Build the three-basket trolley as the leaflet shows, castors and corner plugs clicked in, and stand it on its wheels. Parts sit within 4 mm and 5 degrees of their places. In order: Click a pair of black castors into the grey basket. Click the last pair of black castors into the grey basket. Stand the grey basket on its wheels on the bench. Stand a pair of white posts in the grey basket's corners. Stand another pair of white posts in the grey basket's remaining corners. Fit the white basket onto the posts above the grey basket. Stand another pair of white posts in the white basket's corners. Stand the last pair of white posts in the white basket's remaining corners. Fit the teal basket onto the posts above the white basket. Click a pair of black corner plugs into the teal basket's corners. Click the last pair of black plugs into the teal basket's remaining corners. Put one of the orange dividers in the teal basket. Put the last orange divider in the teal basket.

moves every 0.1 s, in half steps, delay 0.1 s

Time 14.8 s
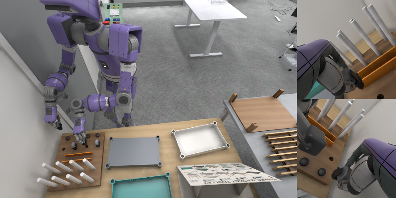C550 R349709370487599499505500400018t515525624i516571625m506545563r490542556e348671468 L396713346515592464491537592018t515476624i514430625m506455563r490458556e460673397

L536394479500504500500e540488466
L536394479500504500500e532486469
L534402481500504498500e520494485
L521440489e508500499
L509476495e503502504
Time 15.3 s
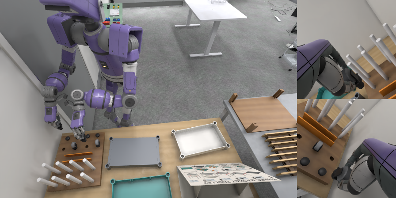C550 R349709370487599500505500400018t515525624i516571625m506545563r490542556e348671468 L405688341514592464495537593017t515476624i514430625m506455563r490458556e470671390

hold
hold
B500500501
B500503508
B501509521
B503517536
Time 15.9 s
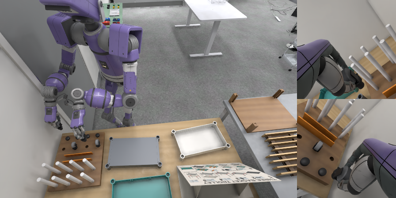C550 R350709370487599499506500400018t515525624i516571625m506545563r490542556e348671467 L406686340515592464494537593017t515476624i514430625m506455563r490458556e471671390

R504498498500500500500 B504523550
B504529562
Lt503459482i508543479r500499500 B504532570
B504535575
B504535576
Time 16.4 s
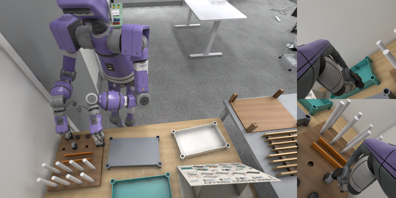C550 R377709350488599497524500403018t515525624i516571625m506545563r490542556e357671446 L438686332521592467477537590017t515476624i515430625m506455563r490458556e492671393

B504534575
R500500502 B504531569
B504527561
B503523550
Lt509459482 B502516536
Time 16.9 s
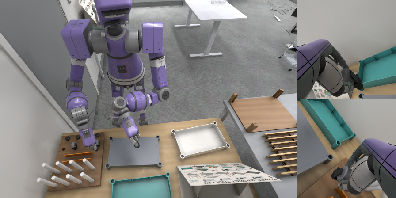C550 R421709333489599494548500412018t515525624i516571625m506545563r490542556e377671420 L485686330528592474455537581017t511475624i516430625m506455563r490457556e521671403

B502510521
hold
hold
hold
hold
